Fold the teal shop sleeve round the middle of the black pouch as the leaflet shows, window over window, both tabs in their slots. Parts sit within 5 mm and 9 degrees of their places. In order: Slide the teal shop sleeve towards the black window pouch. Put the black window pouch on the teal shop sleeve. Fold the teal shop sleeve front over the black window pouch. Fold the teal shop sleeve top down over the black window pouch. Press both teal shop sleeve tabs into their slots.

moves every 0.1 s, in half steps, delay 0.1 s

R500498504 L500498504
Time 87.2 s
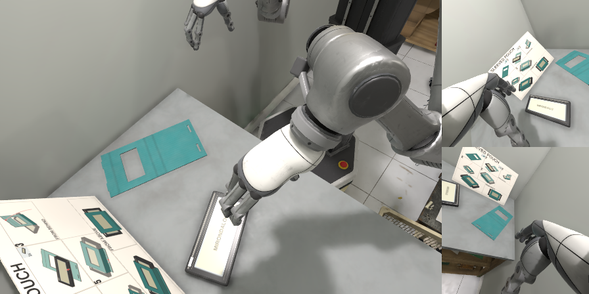C558 R483623419500600500412500453104t509490633i525612635m507613635r489613631e532640476 L507608293500600500588500547104t509510633i525388635m506387635r489387631e595614316

B498505503
B493517510
B486531519
B482541525
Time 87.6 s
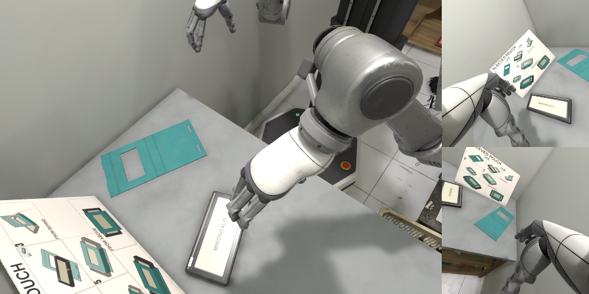C558 R485623415501600500413500451104t509490633i525612635m507613635r489613631e534640474 L512607290501600500587500549104t509510633i525388635m506387635r489387631e599614314

B481543526
R506498497 B485535521
B491520512
L484494514
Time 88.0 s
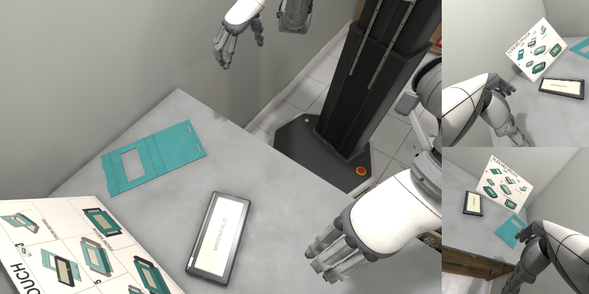C558 R505622396499600501416500445104t509490633i525612635m507613635r489613631e546640460 L540608273499600501584500555104t509510633i525388635m506387635r489387631e621614305

R486504514
hold
hold
hold
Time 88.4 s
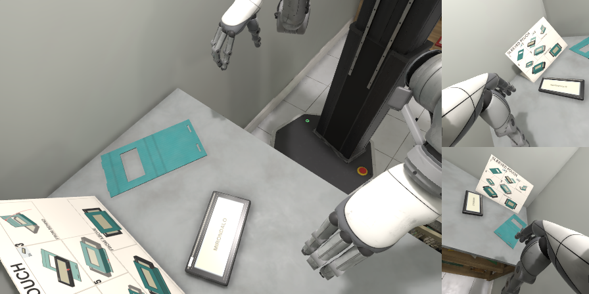C558 R502623398500600500416500445104t509490633i525612635m507613635r489613631e548640459 L537607275500600500584500555104t509510633i525388635m506387635r489387631e623614304

hold
hold
hold
R498502504 L498498504
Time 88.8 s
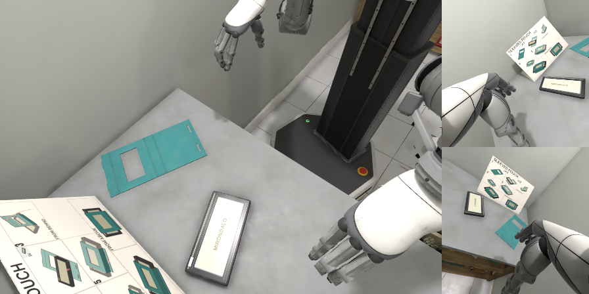C558 R504623396500600500416500445104t509490633i525612635m507613635r489613631e548640458 L539608273500600500584500555104t509510633i525388635m506387635r489387631e624614304

R502508502e500510498 L502508502e500510500
R504524502e498526496 L504524502e500526500
R502540502e500540500 L502540502e500542500
R500552502e503546508 L500550502e502548504
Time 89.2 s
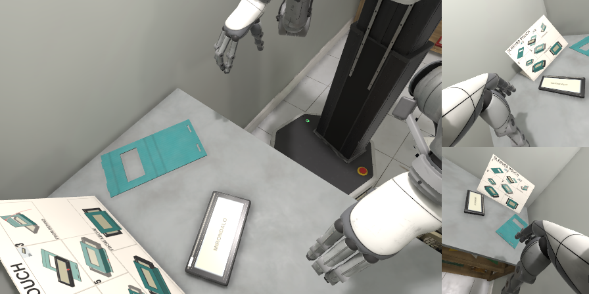C558 R504627397500600500416500445104t509490633i525612635m507613635r489613631e548642458 L539611274500600500584500555104t509510633i525388635m506387635r489387631e624617304

R498552504e505544507 L498552504e502548504
R500546504e502544504 L501546506e500546502
R500540502e498542498 L500538504e498542500
R500540502e498542498 L500538502e498542498
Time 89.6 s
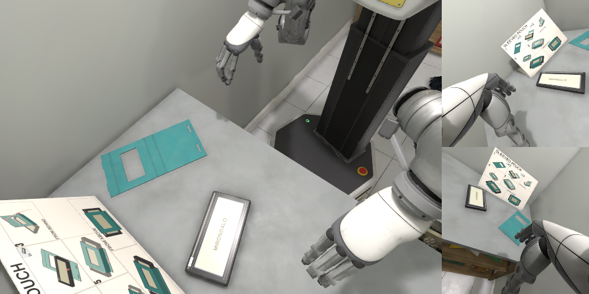C558 R503637397500600500416500445104t509490633i525612635m507613635r489613631e549652460 L539622274500600500584500555104t509510633i525388635m506387635r489387631e624626305

R500538502e495542495 L500536502e498540496
R500526504e490538485 L500526504e495534493
Le495518495
L500498502
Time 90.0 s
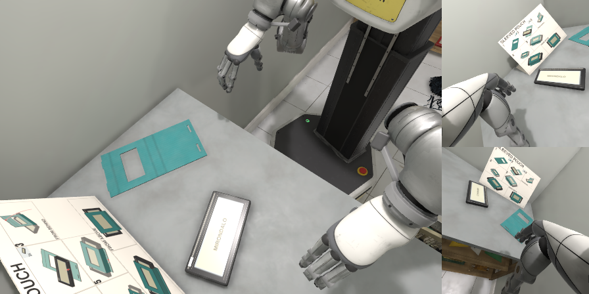C558 R503644397500600500416500445104t509490633i525612635m507613635r489613631e548660459 L539629274500600500584500555104t509510633i525388635m506387635r489387631e624635304

R502498502
hold
hold
R480504488500502500500
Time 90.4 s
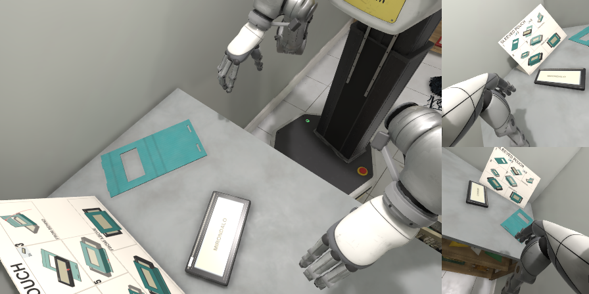C558 R504644397500600500416500445104t509490633i525612635m507613635r489613631e548661458 L539629274500600500584500555104t509510633i525388635m506387635r489387631e624635304

R458512471e470496481
R434518452500504500500e434492486
R416522440500506500500e421486481
R405524433500508500500e426482471
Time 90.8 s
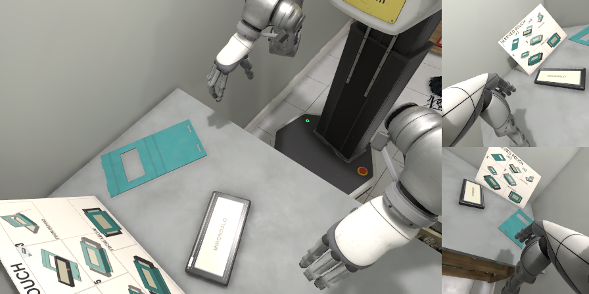C558 R494647389500600501415501447104t509490633i525612635m507613635r489613631e541660456 L539629274500600500584500555104t509510633i525388635m506387635r489387631e624635304

R403526431498508500500e411476480
R405524429496508500500e377466503
R403524431496508502500e357452513
R401524433498508502500e360438509
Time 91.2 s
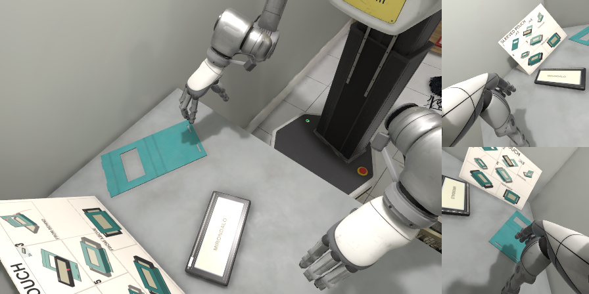C558 R476652376502600502413502451104t509490633i525612635m507613635r489613631e521655452 L539629273500600500584500555104t509510633i525388635m506387635r489387631e624635304

R401524433498508500500e394440489
R405524433496508500500e435450465
R416524438496506500500e462464454
R443532459e482480470
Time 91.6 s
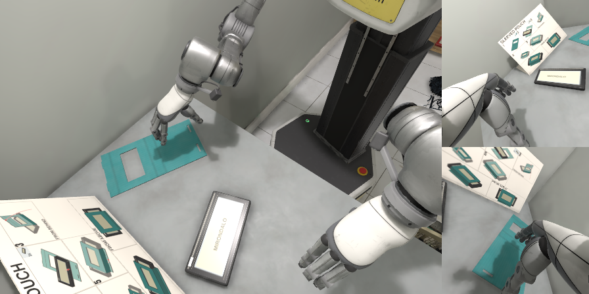C558 R454658360502600502410503457104t509490633i525612635m507613635r489613631e499643449 L538629274500600500584500555104t509510633i525388635m506387635r489387631e624635304

R474538481e497496490
R492528497496502502500
hold
hold
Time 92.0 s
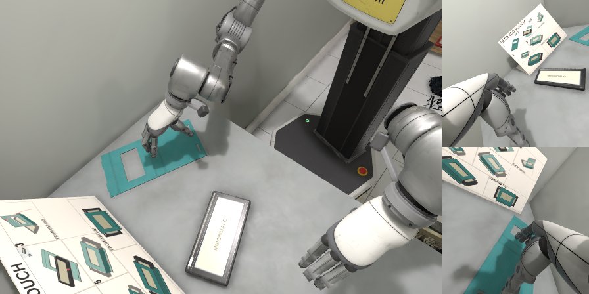C558 R448664355502600501409502458104t509490633i525612635m507613635r489613631e497641445 L539629274500600500584500555104t509510633i525388635m506387635r489387631e624635304

hold
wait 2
R500498504
R502496504
hold
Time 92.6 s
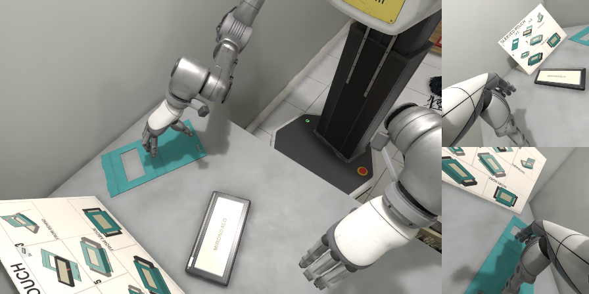C558 R448664355502600501409502458104t509490633i525612635m507613635r489613631e498641446 L539629274500600500584500555104t509510633i525388635m506387635r489387631e624635304

hold
hold
R502518502
R504540502
R504552502e501504512
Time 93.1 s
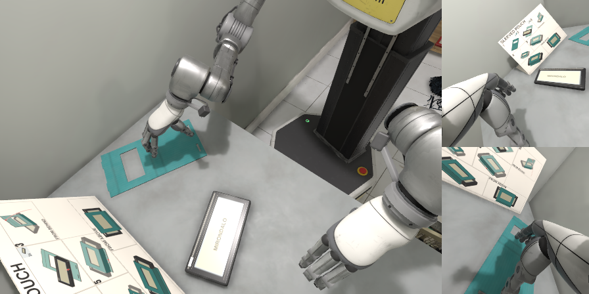C558 R449665355502600501409502458104t509490633i525612635m507613635r489613631e498642446 L539629274500600500584500555104t509510633i525388635m506387635r489387631e624635304

R504552502500500500500e499502512
R502542504e503504506
R506530503e506506503
R518512500500494500500
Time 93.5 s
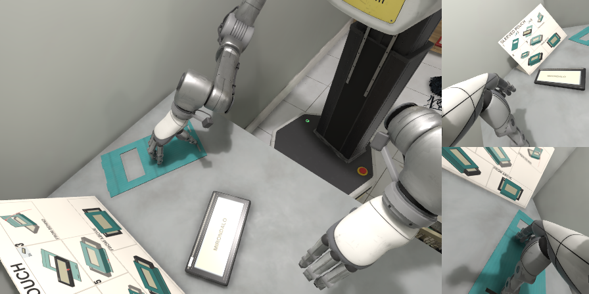C558 R449676355502600501409502458104t509490633i525612635m507613635r489613631e499643448 L539629274500600500584500555104t509510633i525388635m506387635r489387631e624635304

R536510500500488498500
R554508496500482496500
R566508496502480496500m502494502 L500498502
R574506495502478496500m502492502
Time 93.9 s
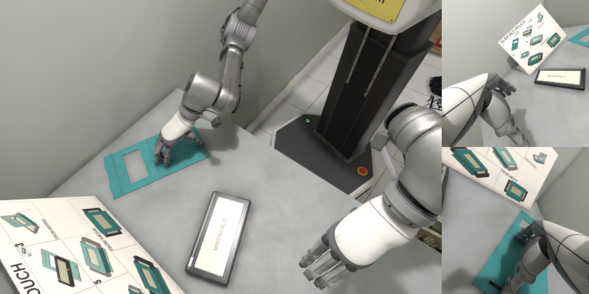C558 R453677355500600500411500454104t509490633i525613635m505618634r489613631e501645450 L539629274500600500584500555104t509510633i525388635m506387635r489387631e624635304

R576506495502476496500m502490502
R572506495502476496500m502489502
R568506496503478494500m502489503
R556506497503482494500m503490503
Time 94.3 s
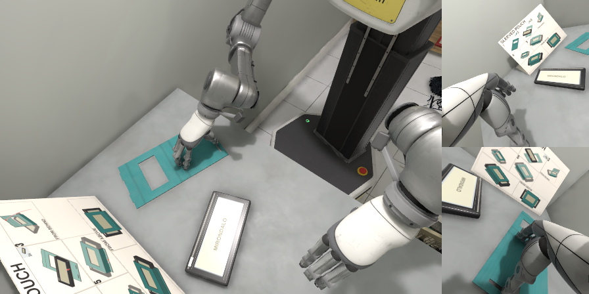C558 R469677353499600500420499439104t509490633i525613635m506616634r489613631e505648453 L539629274500600500584500555104t509510633i525388635m506387635r489387631e624635304

R544506499503486494500m503489503
R526504501
R512498503m502489502
R504490503502498496500
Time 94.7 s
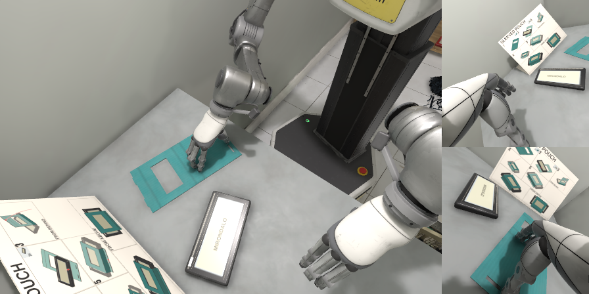C558 R478676352499600500426500432104t509490633i525613635m507614636r489613631e507649454 L539629274500600500584500555104t509510633i525388635m506387635r489387631e624635304

R502476504502498496500e483490494
R500450504m500501499
R500432502m499507498e466476484
R502452502m498508498e470480487
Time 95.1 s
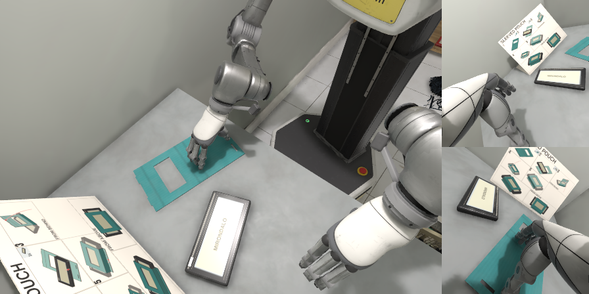C558 R478671352501600501427501432103t509490633i525613635m508605637r489613631e505648453 L539629274500600500584500555104t509510633i525388635m506387635r489387631e624635304

R500480502
hold
hold
R500498504 L500498504
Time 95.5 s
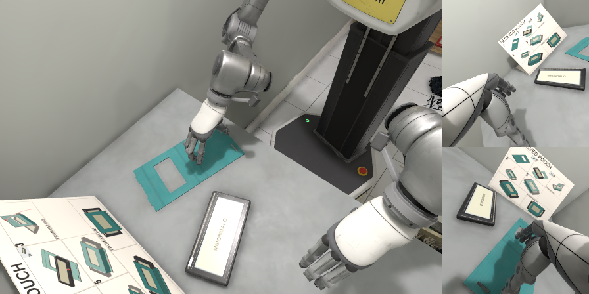C558 R478665352502600501427502432104t509490633i525613635m506612635r489613631e501645452 L539629274500600500584500555104t509510633i525388635m506387635r489387631e624635304

R495498507 L495498507 B499501502
R490498513500502500500 L483498510500502500500 B498503505
R482498520500504500500 L473498513500504500500 B497504508
R477498527500504500500 L464498518500504500500 B496506511
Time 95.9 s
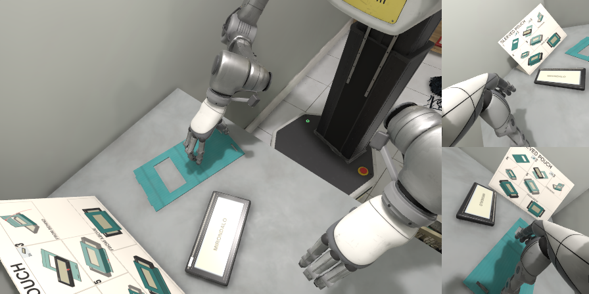C558 R478665352502600501427502432104t509490633i525613635m506612635r489613631e501645452 L538629274500600500584500555104t509510633i525388635m506387635r489387631e624635304

R470500534500506500500 L454498524500506500500 B495508514
R465500540500506500500 L445496529500508500500 B494509516
R459498545500508500500 L439498529500508502500 B494510518
R454498550500508500500 L433498532500508502500 B493511520
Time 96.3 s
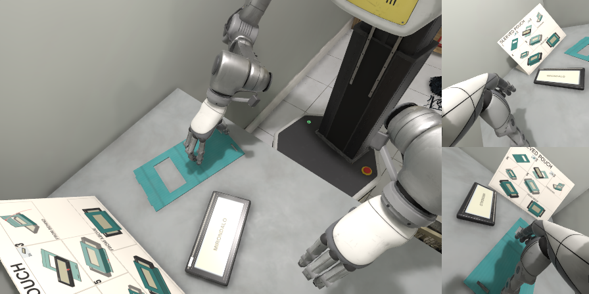C558 R478665352502600501427502431104t509490633i525613635m506612635r489613631e502646452 L538629274501600500584499554104t509510633i525388635m506387635r489387631e624635302

R452500552500508500500 L426498535500508502500 B492512522
R450498554500510502500e483492544 L424498535498508500500 B491512523
R448496557500510502500 L424496537498510500500 B491513524
R448498557500510500500 L424496537500510502500 B492513524
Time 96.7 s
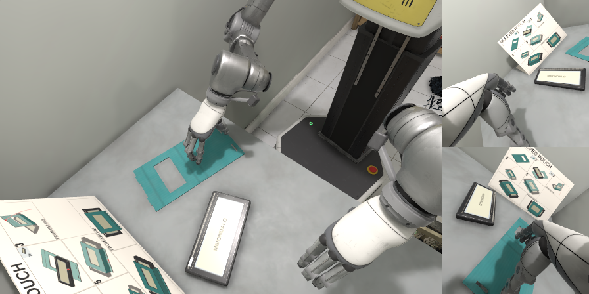C558 R478665352501600501427502432104t509490633i525613635m506612635r489613631e504645452 L538629274501600500584499555104t509510633i525388635m506387635r489387631e625634301

R450500554500510500500 L426498537500510502500 B492512523
R452500550500508500500 L428498535500508502500 B492512522
R456500550500508500500 L431498532500508500500 B492511521
R459496545500508500500 L439496529500508500500 B493510519
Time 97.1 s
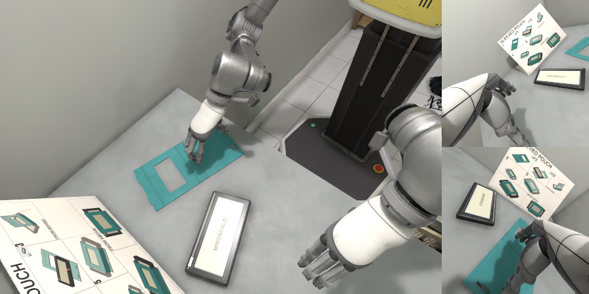C558 R478666352502600501427502431104t509490633i525613635m506612635r489613631e506644452 L538629274500600501584499555104t509510633i525388635m506387635r489387631e627632300

R464498539500506500500 L447498527498508502500 B494509517
R470498532500506500500 L454498522498506502500 B495508514
R477498525 L464498516 B496506511
R482498520500504502500 L475498513500502500500 B497504508
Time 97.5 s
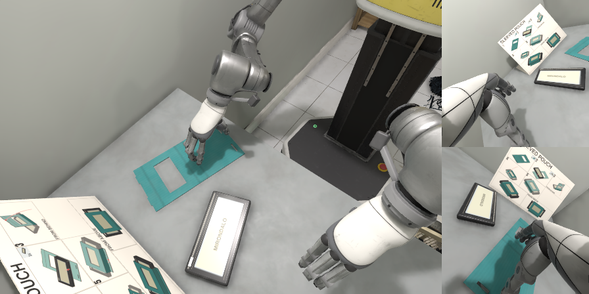C558 R478665352502600501427502431104t509490633i525613635m506612635r489613631e507643452 L538629274500600500584500555104t509510633i525388635m506387635r489387631e629630301

R490500513 L485498510 B498503505
R497500506
hold
hold
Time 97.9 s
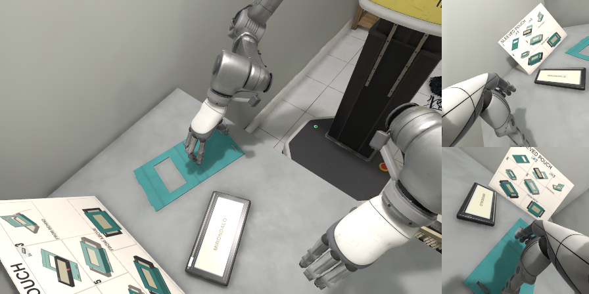C558 R478665352501600501427502432104t509490633i525613635m506612635r489613631e508643452 L539629274500600500583500555104t509510633i525388635m506387635r489387631e629629301

Re507506493 L500498502
Re530522480
Re555536469
Re566538460
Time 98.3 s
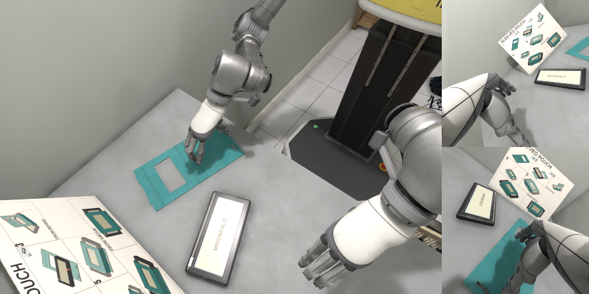C558 R478666352501600501427502432104t509490633i525613635m506612635r489613631e511645451 L538629274500600500583500555104t509510633i525388635m506387635r489387631e629630301

Re567536456
Re558528459
hold
hold
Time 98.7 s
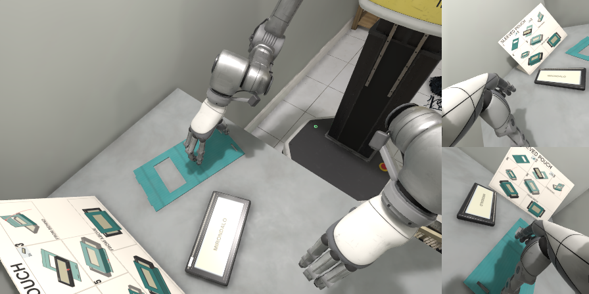C558 R478665352502600501427502432104t509490633i525613635m506612635r489613631e524652443 L539629274500600500583500555104t509510633i525388635m506387635r489387631e629630301

R500498502
L502498502
hold
Lt500501500i500499500
Lt499506498i500492497m500496498r500499499
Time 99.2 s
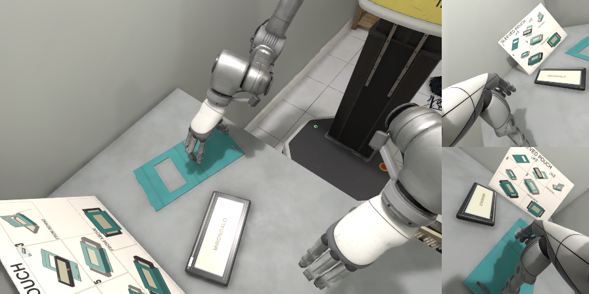C558 R478665352501600501427502432104t509490633i525613635m506612635r489613631e525652443 L539629274500600500583500555104t509510633i525387635m506387635r489387631e629630301

Lt498516492i500481489m500486492r500491495
Lt497523486i500474481m500478485r500485490
Lt498523484i500480483m500479484r500477484
Lm500483484r500479483
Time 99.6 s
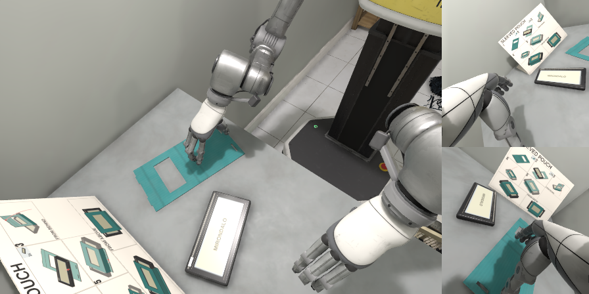C558 R478665352501600501427502432104t509490633i525613635m506612635r489613631e525652443 L539629274500600500583500555104t507526626i525367622m507370624r489376624e629630301

Li500494493m500492491
Lm500495495r500493493
Lt500501499
hold
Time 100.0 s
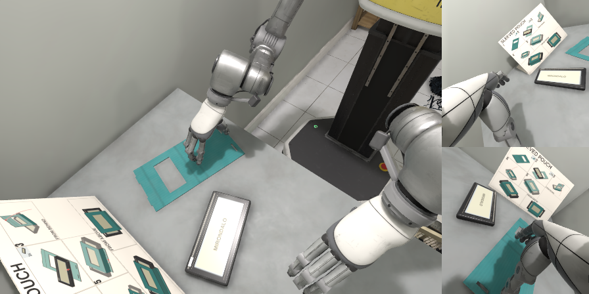C558 R478665352501600501427502432104t509490633i525613635m506612635r489613631e525652443 L539629274500600500583500555104t506539615i525358612m507358613r488357609e629630301

Ri498500500m500488500r500495501
Ri495500500m499459490r499471498
Ri493500500m499441465r499437474
Ri494500500m501451448r501438447
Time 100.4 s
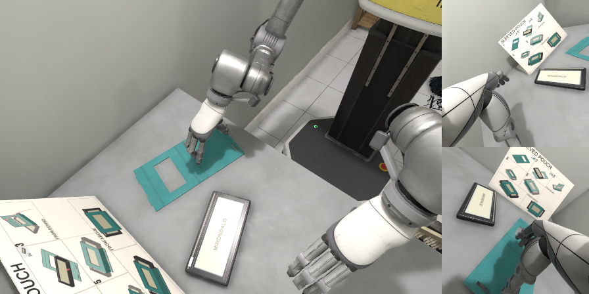C558 R478665352501600501427502432098t509490633i523612635m506596634r488604632e525652443 L539629274500600500583500555104t506539615i525358612m507357612r488357608e629630301

Rm501476458r505466447
Rm501494480
Rm500499494r499500489
Rm500500498r500499495
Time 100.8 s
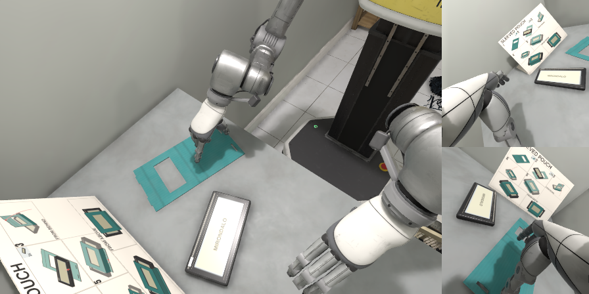C558 R478665352501600501427502432074t509490633i517612634m506547582r489544576e525652443 L539629274500600500583500555104t506539615i525358612m507357612r488357608e629630301

hold
hold
hold
hold
R479490496502504498500t500503500i499494501 L477510511500512500500i500501501m500501501r500502502
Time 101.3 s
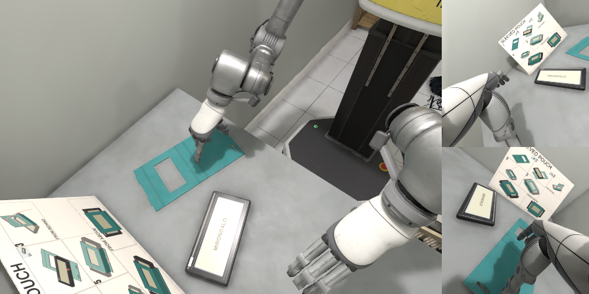C558 R478665352501600501427502432074t509490633i517612634m506547580r489543571e525652443 L539629274500600500583500555104t506539615i525358612m507357612r488357608e629630301

R455480491503510494500t501507501i499491501 L448524520500524500500t500496503i500505505m500505505r500505505
R426470485505516489500t502509501i500489501 L417540532500538500500t501492505i500508508m500508508r500509508
R405464481507520487500t502510500i500489500 L394550539500548500500t501491509i500511510m500510510r500510509
R395458478509524487500t502510500i500489500 L382554544500554502500t501488509i500511509m500511509r500511509
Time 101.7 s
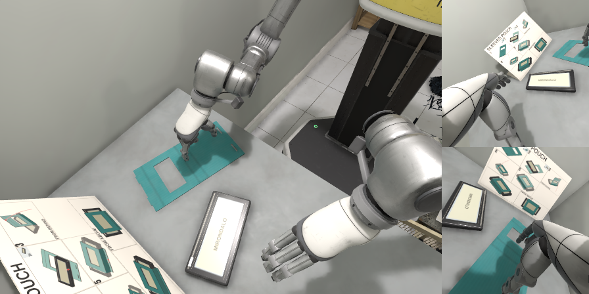C558 R470662350506600503423506436062t510496634i516603635m506547580r489543571e519649437 L529633277501600500591499542104t506536617i525362616m507362617r488362613e625628301

R393456479509524487500t502510500i500489500 L379556547500556504500t500491507i500503502m500502501r500505505
R393456481509524487500t502510500i500495500 L381556548500556504500t499486507i500508503m500505501r500505504
R393456481509524489500t501504500i500495500 L381554548500554504500t500502499i500502502m500502502r500502501
R397456480509524489500t501504500 L385554546500552504500t500502499m500504504r500503502
